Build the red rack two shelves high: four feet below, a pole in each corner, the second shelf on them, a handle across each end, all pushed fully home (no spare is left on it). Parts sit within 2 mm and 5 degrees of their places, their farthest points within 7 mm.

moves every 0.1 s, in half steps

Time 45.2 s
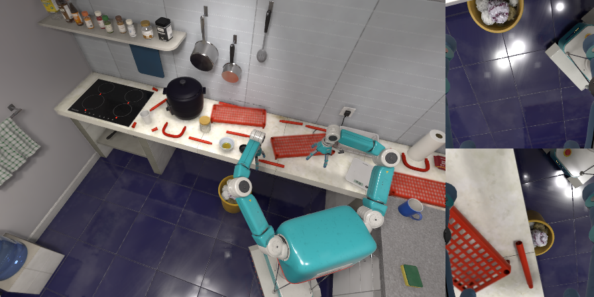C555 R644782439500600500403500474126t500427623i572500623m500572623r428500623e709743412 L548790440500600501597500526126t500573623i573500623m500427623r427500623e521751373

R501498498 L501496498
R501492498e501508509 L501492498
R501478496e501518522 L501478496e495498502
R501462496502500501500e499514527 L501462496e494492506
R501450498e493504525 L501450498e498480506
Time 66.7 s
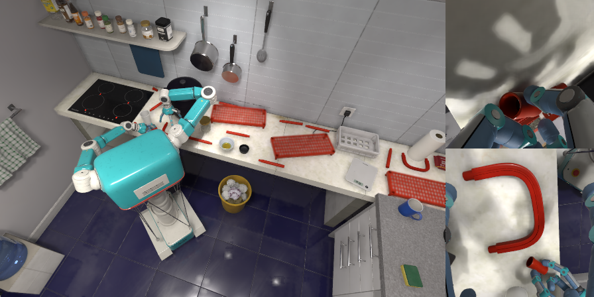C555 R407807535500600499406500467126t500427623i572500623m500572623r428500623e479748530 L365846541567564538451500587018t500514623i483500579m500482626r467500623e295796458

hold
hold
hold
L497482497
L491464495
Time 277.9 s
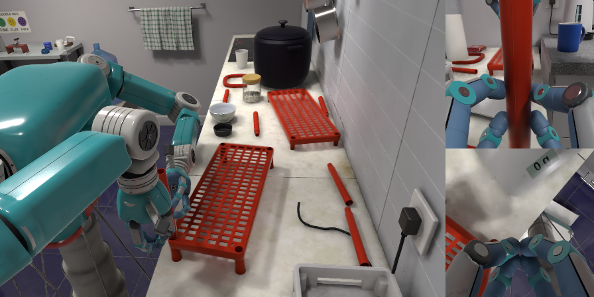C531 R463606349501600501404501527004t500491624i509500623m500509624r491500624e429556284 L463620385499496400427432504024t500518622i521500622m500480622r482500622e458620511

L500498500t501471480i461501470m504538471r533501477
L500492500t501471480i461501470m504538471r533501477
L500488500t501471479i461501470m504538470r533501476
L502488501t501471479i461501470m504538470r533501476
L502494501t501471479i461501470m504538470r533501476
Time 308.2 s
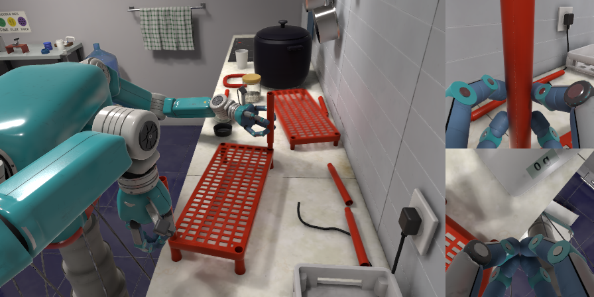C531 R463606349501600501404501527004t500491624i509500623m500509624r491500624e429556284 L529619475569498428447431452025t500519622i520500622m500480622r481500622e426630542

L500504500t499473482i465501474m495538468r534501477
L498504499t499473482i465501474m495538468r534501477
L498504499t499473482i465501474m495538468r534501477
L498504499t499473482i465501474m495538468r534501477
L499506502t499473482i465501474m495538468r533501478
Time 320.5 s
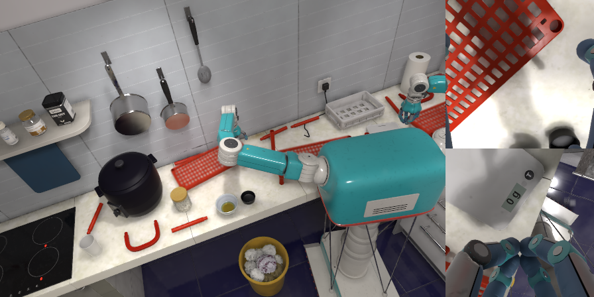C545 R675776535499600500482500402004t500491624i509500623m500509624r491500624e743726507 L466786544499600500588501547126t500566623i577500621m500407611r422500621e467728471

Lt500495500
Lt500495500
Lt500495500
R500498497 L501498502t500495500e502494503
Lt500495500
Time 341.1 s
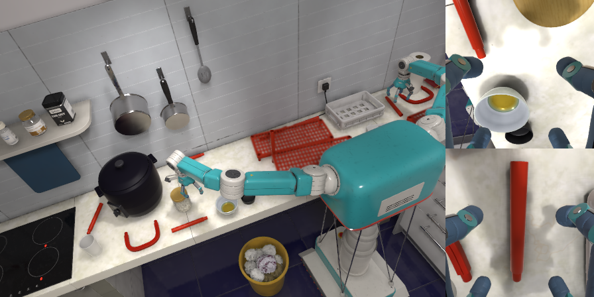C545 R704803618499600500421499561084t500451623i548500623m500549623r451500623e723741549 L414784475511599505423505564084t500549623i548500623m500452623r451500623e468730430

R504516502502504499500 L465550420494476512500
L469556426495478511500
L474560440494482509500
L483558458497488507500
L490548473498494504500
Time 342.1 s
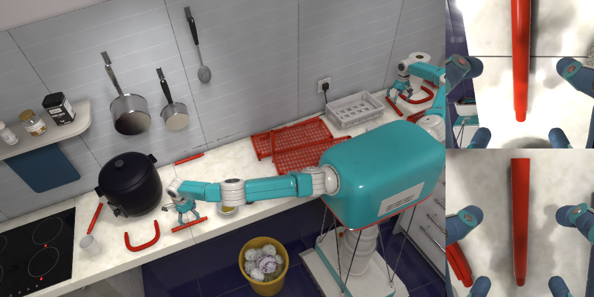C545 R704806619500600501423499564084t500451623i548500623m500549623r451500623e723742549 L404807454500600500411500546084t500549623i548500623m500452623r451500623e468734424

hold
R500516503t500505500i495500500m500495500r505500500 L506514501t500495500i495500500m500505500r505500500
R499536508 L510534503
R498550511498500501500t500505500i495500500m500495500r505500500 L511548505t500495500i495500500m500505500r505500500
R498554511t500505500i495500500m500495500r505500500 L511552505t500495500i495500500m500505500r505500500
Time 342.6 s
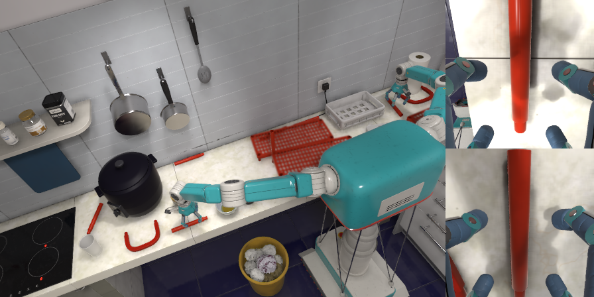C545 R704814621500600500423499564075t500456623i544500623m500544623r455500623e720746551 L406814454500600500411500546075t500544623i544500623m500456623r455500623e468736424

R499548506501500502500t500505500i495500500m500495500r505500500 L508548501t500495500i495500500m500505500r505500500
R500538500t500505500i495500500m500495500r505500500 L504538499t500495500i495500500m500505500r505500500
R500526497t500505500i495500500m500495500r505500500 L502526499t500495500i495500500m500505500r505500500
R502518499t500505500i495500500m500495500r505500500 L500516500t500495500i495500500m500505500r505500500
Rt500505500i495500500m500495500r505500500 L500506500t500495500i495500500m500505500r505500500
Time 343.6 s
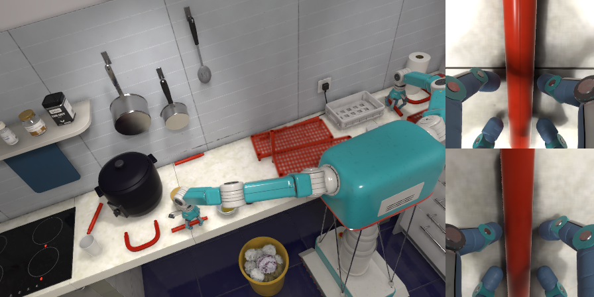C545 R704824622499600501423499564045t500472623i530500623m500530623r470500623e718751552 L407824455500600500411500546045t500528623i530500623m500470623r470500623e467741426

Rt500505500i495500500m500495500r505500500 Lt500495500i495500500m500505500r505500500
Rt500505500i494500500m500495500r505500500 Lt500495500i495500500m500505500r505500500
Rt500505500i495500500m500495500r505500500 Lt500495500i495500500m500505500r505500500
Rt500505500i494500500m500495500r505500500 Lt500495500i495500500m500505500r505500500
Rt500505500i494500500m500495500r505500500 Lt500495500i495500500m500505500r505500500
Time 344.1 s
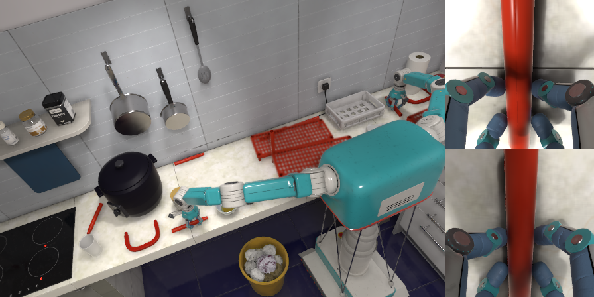C545 R704824622499600501423499564032t500478624i523500624m500524623r476500623e718751552 L407824455500600500411500546032t500522624i524500623m500476623r476500623e467741426

Rt500500499i499500500m500495500r505500500 Lt500500499i499500500m500506500r505500500
Rt500499499i500500499m500499500r505500500 Lt500500499m500501499r505500500
Rt500508497i488500495m500490496r509500496 Lt500492497i490500496m500510496r508500497
Rt500521491i471500485m500474486r524500487 Lt500480491i473500486m500525486r523500487
Rt500529482i460500472m500462473r536500473 Lt500471483i462500474m500538474r536500474
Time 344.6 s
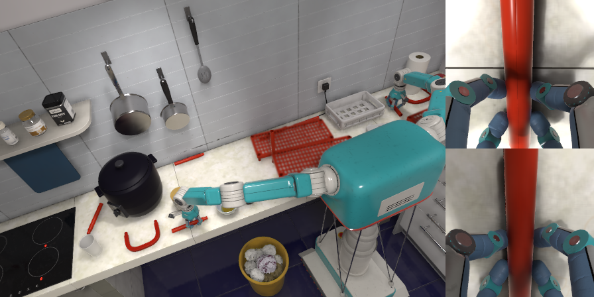C545 R704824622499600501423499564027t500481623i521500623m500521623r480500623e718751552 L407824455500600500411500546026t500519623i521500623m500479623r480500622e467741426

R500488500t500530480i460500469m500461470r538500470 L499492498t500471480i460500470m500539470r538500470
R499472498r537500471 L500480500i462500471
R495452496t500528481r536500472 L503464500t500472481r536500472
R489438491 L504448499
R474432484497498510500m500463471 L508438504501504504500
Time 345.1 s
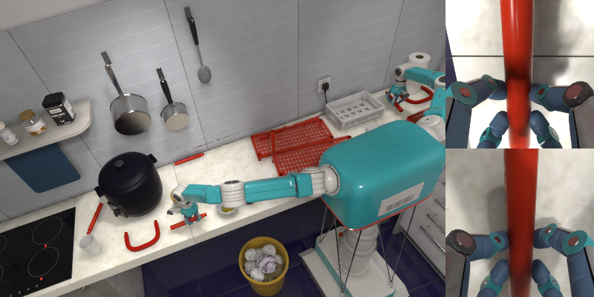C545 R702813620498600501423498563025t500481622i520500623m500520622r481500622e720746551 L407816455499600500412499547024t500518622i520500622m500480622r481500622e468737424

R459430477495498523500 L514438510499514513500
R451434469492498533500 L520442515500522520500
R443440462488498535500 L524450520500524524500
R438446461488500535500 L525456521500526524500
R437450459486502535500 L526462523502528523500
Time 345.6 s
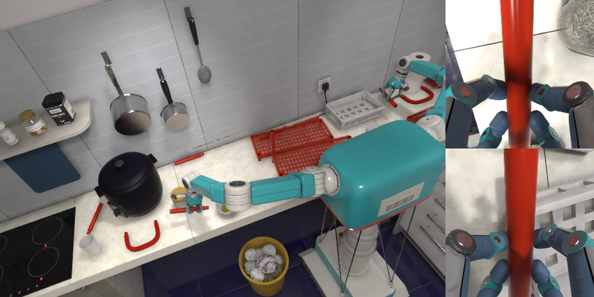C545 R685797611468594492425480564025t500481622i520500623m500520622r481500622e725741547 L412802460479598503426482564024t500518622i520500622m500480622r481500622e473725413

R439454455484504533500 L529466523504528522500
R440456454482504533500 L530468525504528522500
R443460455480504531500 L530470525504530519500e520486469
R444462456479506530500 L530470528506530518500
R444464456479508530500 L531472530507530520500
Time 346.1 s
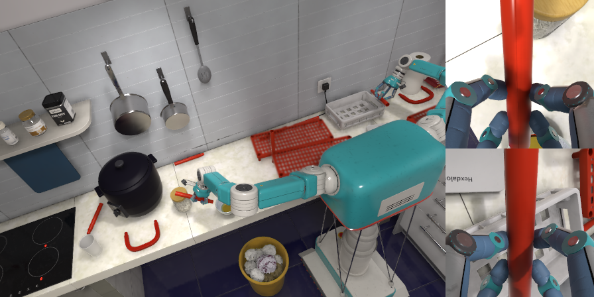C545 R670787600444580480435472570025t500481622i520500623m500520622r481500622e728740544 L419794468463592514449467579024t500518622i520500622m500480622r481500622e479720404

R449468456477510529500 L534474527507530520500
R451470456474510526500 L535476529507532517500
R451472456473510524500 L535478529509532516500
R451474459473510524500 L535478529510532515500
R454476459474512521500 L538478529512532513500
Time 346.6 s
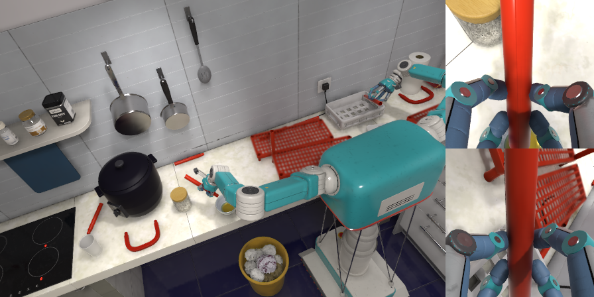C545 R654778587422555469450477583025t500481622i520500623m500520622r481500622e731741541 L430787477455582535484454587024t500518622i520500622m500480622r481500622e484716398

R458478459472514520500 L539480531512532513500
R459480460471512518500 L541482530512530513500
R460482462470512517500 L543482529514532512500
R462484464469514515500e505500494 L544484530513532511500
R464486464469514515500e504492495 L545486529513532511500
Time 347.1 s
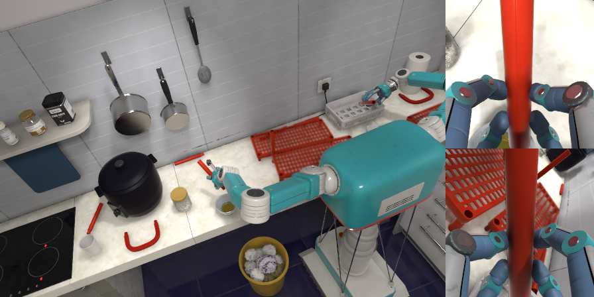C545 R643773576411532467464496593025t500481622i520500623m500520622r481500622e734742538 L442782486460571558517444581024t500518622i520500622m500480622r481500622e488715394

R463486465468514513500e502488496 L546486526514532510500
R466488466468514510500e502486496 L547486525516532508500e509502489
R467490467467512509500i461499470m501463471r536499473e500488497 L549488527516534508500e507504493
R473492473471510508500i461499470m501463471r536499473e500490497 L541488523515528507500
R482494481481508504500i461499470m501463471r536499473 L529492513510518503500
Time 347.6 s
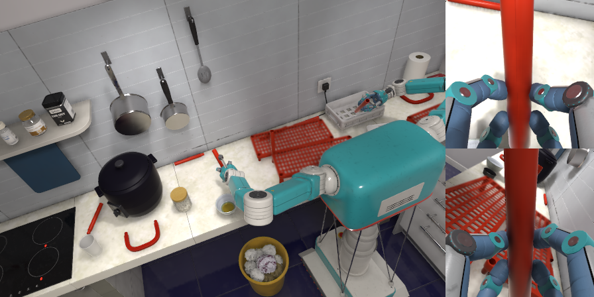C545 R634771569406515470473519595025t500481622i520500623m500520622r481500622e734738537 L454780493473560575541437566024t500518622i520500622m500480622r481500622e491714392

R489496488487506502500i461499469m501463471r536499472 L521494509506514501500
R490496490490504503500i461499469m501463471r536499472 L517494507504512502500
R490498490490504503500i461499470m501463471r536499473 L516494506505510504500e502476516
R489496488490504503500i461499470m501463471r536499473 L516494506505510504500t500473482m501538471r536500471e506454533
R486496483482506503500i461499470m502463471r536499473 L527494510507516503500m501538471e503462535
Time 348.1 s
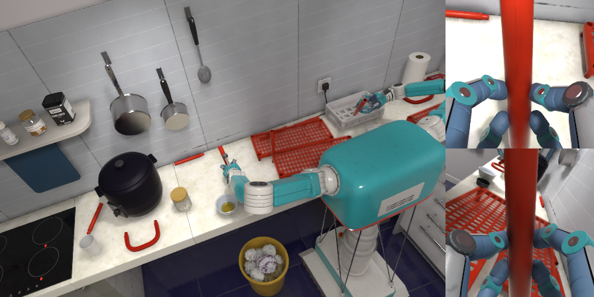C545 R631770565404509474478530593025t500481622i520500623m500520622r481500622e735738537 L460778495481556581551435556024t500518622i520500622m500480622r481500622e492707396

R478498476472510503500i461499469m502463471r536499472 L543494519512526503500m501537471e498484521
R472498471468512503500i461499469m502463471r536499472 L553494519517532503500m501537471e493496515
R471498469467512502500i461499470m502463471r536499473 L556494516517534503500m501537471e491502511
R473504473464512501500i461499470m502463471r536499473 L556494516517534503500m501537471e488502514
R476510473464512501500i461499470m502463471r536499473 L555496515516534501500m501537472
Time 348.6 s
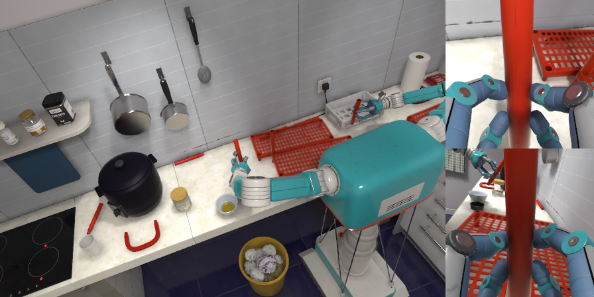C545 R623771558401500483487558580025t500481622i520500623m500520622r481500622e734739537 L475777501507543590565430528024t500518622i520500622m500480622r481500622e490705401

R478518476470510499500i461499470m502463471r536499473 L555496512517532500500m501537472
R483528480477506499500i461499470m502463471r536499473 L557496511517532500500m501537472
R490532485486504500500i461499470m502463471r536499473 L557498511517534500500m501537471
R495532493i461499470m502463471r536499473 L556498509516534498500m501537471
R498520497i461499470m502463471r536499473 L556498506516532498500m501537472
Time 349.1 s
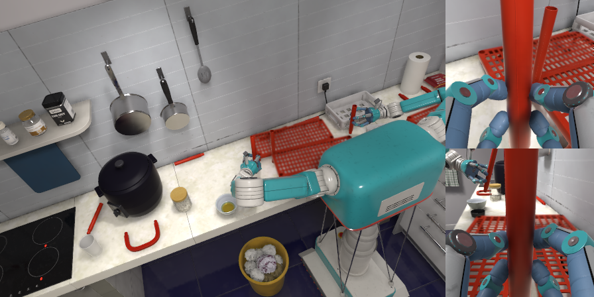C545 R620779555401498488490570571025t500481622i520500623m500520622r481500622e733746539 L492777503536528589569428495024t500518622i520500622m500480622r481500622e485710404

R499508498i461499470m502463471r536499473 L557500504518532497500m502537472
R499500498499500498500i461499470m502463471r536499473 L556502502517532496500m502537472
Ri461499470m502463471r536498473 L553504502517532496500m502537472
Ri461499470m502463471r536498473 L553504499517534496500m502537472
Ri461498470m502463471r536498473 L555506498515534494500m502537472
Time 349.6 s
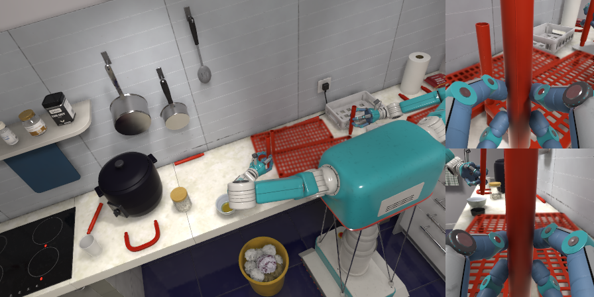C545 R619780555401499488491570571025t500481622i520500623m500520622r481500622e733747540 L506778503560514579561428466024t500518622i520500622m500480622r481500622e477719409

Ri461498470m502463471r536498473 L552512497515532494500m502537472
Ri461498470m502463471r536498473 L546516496517532493500m502537472
Ri461498470m502463471r536498473 L538524495514528495500m502537472
Ri461498470m502463471r536498473 L528532495508518497500m502537472r536501471
Ri461498470m502463471r536498473 L519532496503508498500m502537472r536501471
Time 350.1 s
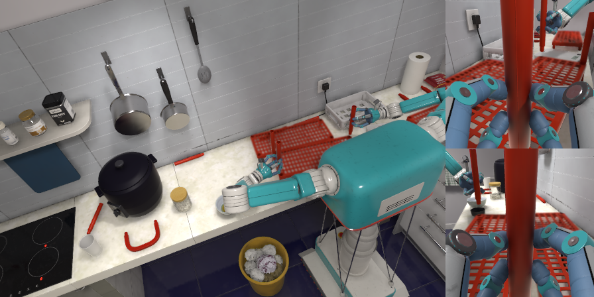C545 R619780555401499488491570571025t500481622i520500623m500520622r481500622e733747540 L518784502579502561545431443024t500518622i520500622m500480622r481500622e470733416

Ri461498469m502463471r536498473 L510528497m502537471
Ri461498469m502463471r536498473 L503518498m502537471
Ri461498469m502463471r536498473 Lm502537472r536501471
Ri461498469m502463471r536498473 Lm502537472r536501471
Ri461498469m502463471r536498473 Lm502537471
Ri461498469m502463471r536498473 Lm502537471
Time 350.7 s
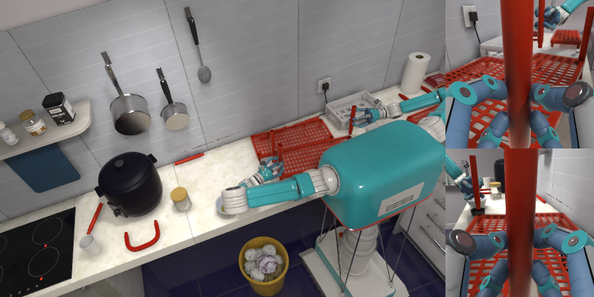C545 R619780555401499488491570571025t500481622i520500623m500520622r481500622e733747540 L519788502580501561545431443024t500518622i520500622m500480622r481500622e469737417

R502500499501500502500i461498469m502463471r536498473 Lm502537471
R500504500i461498469m502463471r536498473 Li462501470m502537471
R500512500i461498469m502463471r535498473 Li462501470m502537471
R500520500500500503500i461498469m502463471r535498473 Li462501471m502537472r536501471
R500518500i461498469m502463471r535498473e493512507 Li462501471m502537472r536501471
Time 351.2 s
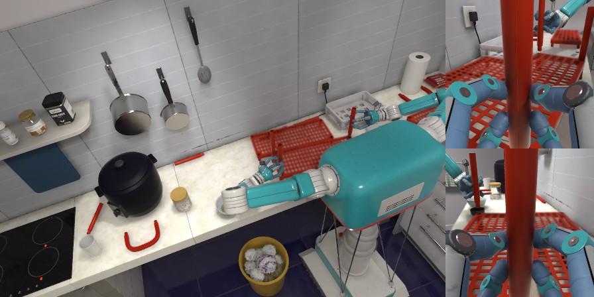C545 R619784555401497488489570571025t500481622i520500623m500520622r481500622e732749540 L519788502580501561545431443024t500518622i520500622m500480622r481500622e469737417

R500512500501500502500i461498469m502463471r535498473 Li462501470m502537471r536501470
R499506498i461498469m503463471r535498473 Li462501470m502537471r536501470
Rt501528481i461498469m503463471r535498473 Li462501471m502537472r536501471
Rt501528481i461498469m503463471r535498473 Li462501471m502537472r536501471
Rt501528481i461498469m503463471r535498473 Li462501471m502537472r536501471
Rt501528481i461498469m503463471r535498473 Li462501470m502537471r536501470
R500500500t501528481i461498469m503463471r535498473 Li462501470m502537471r536501470
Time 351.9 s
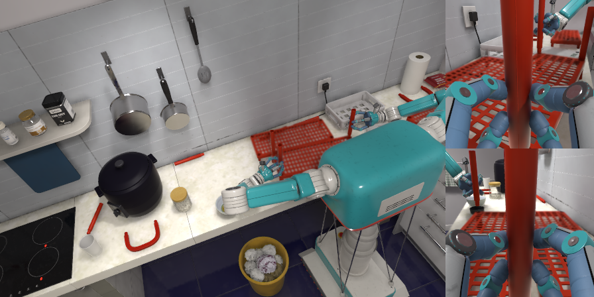C545 R619785555401497488489569571025t500481622i520500623m500520622r481500622e732750541 L519788502580501561545431443024t500518622i520500622m500480622r481500622e469737417

R500502500t501528481i461498469m503463471r535498473 Li462501471m502537472r536501471
R502504499t501528481i461498469m503463471r535498473 Lm502537472r536501471
R502506499t501528481i461498469m503463471r535498473 Lm502537472r536501471
R500506500t501528481i461498469m503463471r535498473 Li462501470m502537471r536501470
R500506500t501528481i461498469m503463471r535498473 Li462501470m502537471r536501470
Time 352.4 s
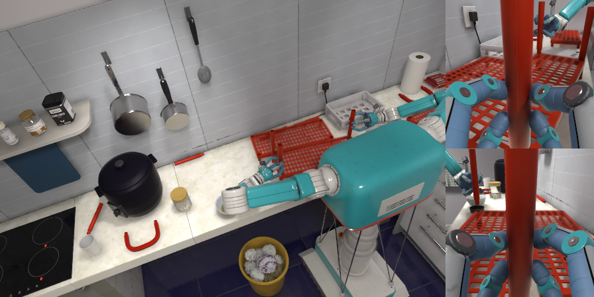C545 R619787555401496488489569571025t500481622i520500623m500520622r481500622e731751541 L519788502580501561545431443024t500518622i520500622m500480622r481500622e469737417

R502508499t501528481i461498469m503463472r535498474 Li462501470m503537471r536501470
R502510499t501528481i461498469m503463472r535498474 Lm503537472r536501471
Rt501528481i460498468m503463472r535498474 Lt501473483i462501470m503537472r536501471
R501510502t501528481i460498468m503463472r535498474 Lt501473483i462501470m503537472r536501471
Rt501528481i460498468m503463472r535498474 Li462501470m503537472r536501471
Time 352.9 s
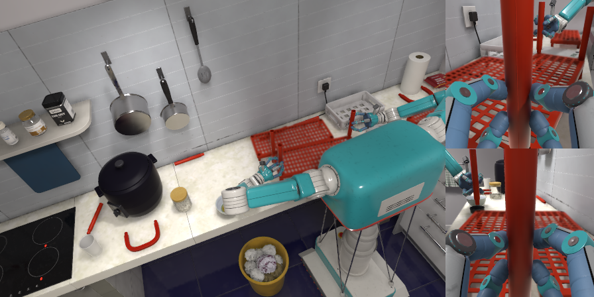C545 R619787555401496487488569572025t500481622i520500623m500520622r481500622e731752541 L519788502580501561545431443024t500518622i520500622m500480622r481500622e469737417

Rt501528481i460498468m503463472r535498474 Li462501470m503537472r536501471
Rt501528481i461498469m503463472r535498474 Lt501473482i462501470m503537472r536501471
R500512500t501528481i461498469m503463472r535498474 Lt501473482i462501470m503537472r536501471
R500518500t501528481i460498468m503463472r535498474 Li462501470m503537472r536501471
R501524502t501528481i460498468m503463472r535498474 Li462501470m503537472r536501471
R501528502t501528481i460498468m503463472r535498474 Li462501470m503537472r536501471
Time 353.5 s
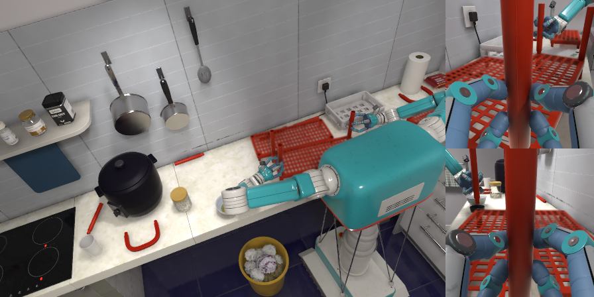C545 R619788555401496487488569572025t500481622i520500623m500520622r481500622e731753542 L519788501580501561545431443024t500518622i520500622m500480622r481500622e469737417

R501530502t501528481i460498468m503464472r535498474 L501498502i462501470m503537472r536501471
R501530502t501528481i460498467m503464472r535498474 Li462501470m503537472r536501471
R501526502t501528481i460498468m503464473r535498475 Li462501470m503537472r536501471
Ri461500469m500463471r536500472 Li462501470m503537472r536501471
R503522500 Li462501470m503537472r536501471
Li462501470m503537472r536501471
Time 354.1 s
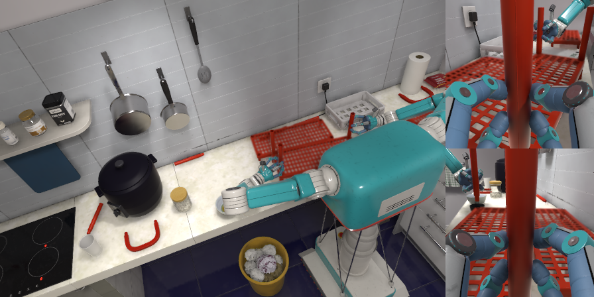C545 R619791555401495487487569572025t500481622i520500623m500520622r481500621e730755542 L519788502580501561545431443024t500518622i520500622m500480622r481500622e469737417

R503514500 Li461501470m503537472r536501471
R503502500 Li461501470m503537472r536501471
R501498502 Li461501470m503537472r536501471
R501498502 Lt501473483i461501470m503537472r536501471
Lt501473483i461501470m503537472r536501471
Lt501473483i461501470m503537472r536501471
Rt500527482i462500471m500464473r535500474 Lt501473483i461501470m503537472r536501471
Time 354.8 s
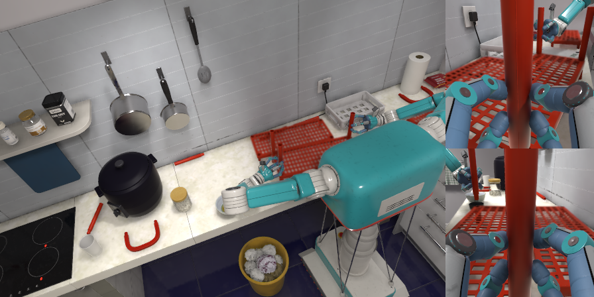C545 R619791555401497488489569571026t500481622i521500623m500520622r480500622e730754542 L519788502580501561545431443024t500518622i520500622m500480622r481500622e469737417

Rt500514493i479500489m500480490r519500490 Lt501473482i461501469m503537472r536501470
Rt500499500i499500500m500499500r501500500 Lt501473482i461501469m503537472r536501470
Rt500498500i501500500m500501500r499500500 Li461501469m503537472r536501470
Rt500498500i502500500m500502500r498500500 Lt501473483i461501470m503537472r536501471
Rt500497499i503500499m500503499r497500499 Lt501473483i462501470m503537472r536501471
Rt500491500i509500500m500509500r491500500 Li461501469m503537472r536501470
Rt500485500i514500499m500515500r485500500 Lt501473482i461501469m503537472r536501470
Rt500488501i512500500r485500501 Lt501473482i461501469m503537472r536501470
